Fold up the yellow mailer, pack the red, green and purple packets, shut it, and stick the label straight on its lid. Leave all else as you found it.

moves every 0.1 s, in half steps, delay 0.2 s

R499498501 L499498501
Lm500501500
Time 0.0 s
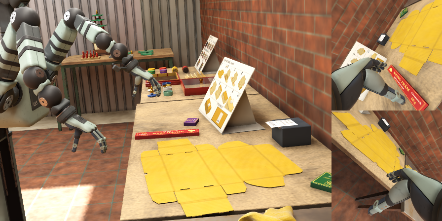C514 R432601554500600499599500489081t513490603i518589604m503590605r489590602e385501590 L473583653499600500401499511081t513510603i518411604m503411605r489410602e400503698

Li498500500m500516499r500509501
Li496500500m500537488r500536496
Li496500500m501546468r502553473
Li497500500m502534464r502543457
Lm501515474r502519463
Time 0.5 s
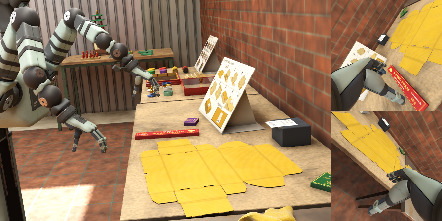C514 R432601554500600500599500489081t513490603i518589604m503590605r489590602e385501590 L473583653499600500401499511073t513510603i515411604m503439598r489436601e400503698

hold
Lm500501494r500501494
Lr500499496
R497494503 L497494503
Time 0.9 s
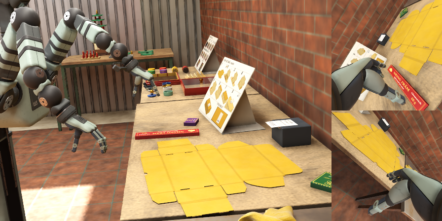C514 R432601554500600500599500489081t513490603i518589604m503590605r489590602e385501590 L473583653499600500401499511061t513511603i513411604m505464566r491467559e400503698

R497482503e503486500 L497482503m500500499e503486500
R499466501e504468499 L497468503e504468499
R499454501e503458500 L497456503e503460497
R497446503e497454506 L499446501e499458499
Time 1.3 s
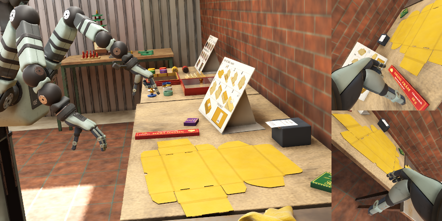C514 R432598554500600500599500489081t513490603i518589604m503590605r489590602e384499590 L473580653499600500401499511061t513511603i513411604m505464563r491466556e400502698

R497450503e498458504 L499450501e500460500
R499456501e503462500 L497458503e501462499
R499460501e504462499 L499462501e504462499
R499458501e504460499 L499458501e504462499
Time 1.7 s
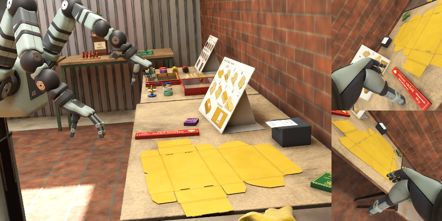C514 R432588554500600500599500489081t513490603i518589604m503590605r489590602e383489591 L473570653499600500401499511061t513511603i513411604m505464563r491466556e400492698

R499458501e501460499 L499456501e503460500
R499460501e503462497 L497458503e501462499
R497468503e509468495 L497470503e506466497
Re512480495 L497486503e509480498
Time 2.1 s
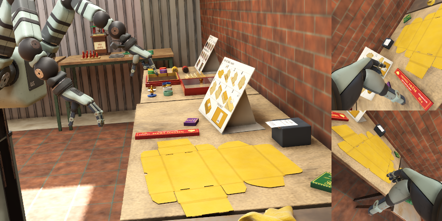C514 R432579554500600500599500489081t513490603i518589604m503590605r489590602e383480591 L473561653499600500401499511061t513511603i513411604m505464563r491466556e400483698

R499496501
hold
hold
R497496503
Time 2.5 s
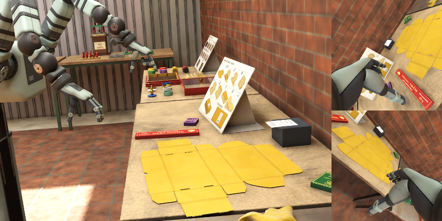C514 R432576554500600500599500489081t513490603i518589604m503590605r489590602e385475589 L473558653499600501401499511061t513511603i513411604m505464563r491466556e400478698

R498498504 L496498501t500499500i500501500
R509506522500488500500 L475522496499508496500t500496501i500504501
R522514542503474500500 L444552489497520494500t500493501i500507501
R528518552504466499500 L430564485497524494500t500491498i500509497
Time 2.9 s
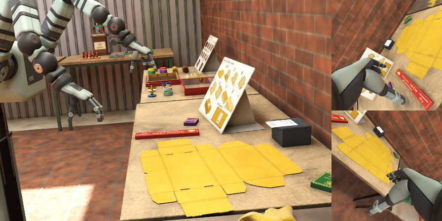C514 R433576554500600500600500490081t513490603i518589604m503590605r489590602e385475590 L472559652500600500401500512059t513510603i513412604m505464563r491466556e400478698

R530520554504466499500 L427566485498524491500t500490493i500510492
R530520554503466500500 L427568485498526491500t500489488i500509488
R528520555503464500500 L427568485496526493500t500490489i500509490
R528520555506464500500 L427568485496524493500t500490493i500509495
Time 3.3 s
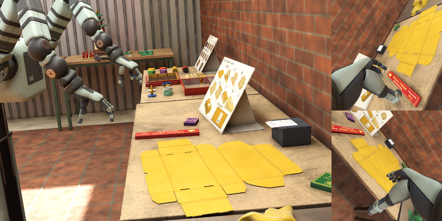C514 R438580564500600502599500512081t513490603i518589604m503590605r489590602e388478588 L460571649505600499404505527043t513499602i513424601m505464563r491466556e400478699

R530518554506466500500 L427568485496524493500t501490497i501509498
R528518552503466500500 L429566484496526493500t501491499i501510500
R530520554503466500500 L427568485496526493500t501491499i501505499
R531520555503466500500 L427568485495524494500t501492500i501505500
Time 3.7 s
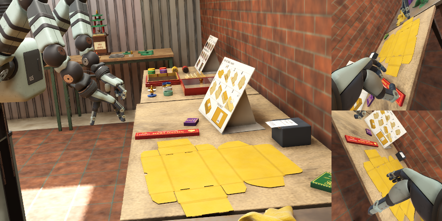C514 R446585577498600505591500541081t513490603i518589604m503590605r489590602e394483587 L442588645510599494412512547022t514485591i514437592m505464563r491466556e405482695

R530520554504466502500 L430568485495524494500t500499500i500502499
R530520554504466502500 L427568485495526494500t499501499i501508498m500500498r500500498
R530520554504466502500 L430566485496524493500t499504499i500502500m501500500r500500499
R528520555504466502500 L452542492497516494500t500499500i500501501
